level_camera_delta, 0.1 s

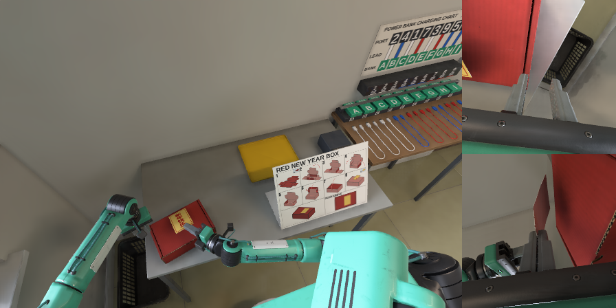R -220 936 393, -83 16 53, 9 98 -14, 0. L -392 931 377, -1 100 0, -86 -1 -51, 30. Base. Camera 1872, -4 78 62, 100 5 0

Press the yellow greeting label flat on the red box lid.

R500500500500500500501 L501500501500500500500 B500500500
